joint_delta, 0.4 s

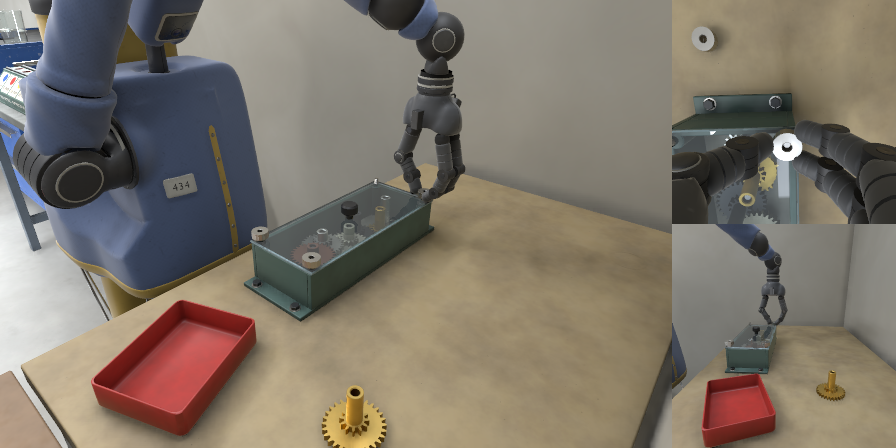R joints 164 -15 -142 105 1 53 -134, 591 208 924, 1 -1 -100, 100 -9 1, 16, tips 0 -20 176, 15 19 178, -15 19 178. Torso joints 353. Base. Camera 1000 -501 1283, -58 65 -48, 74 67 0

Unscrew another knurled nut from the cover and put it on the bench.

R456545568493357503798511t500495499i500506500m500507500 B500500500
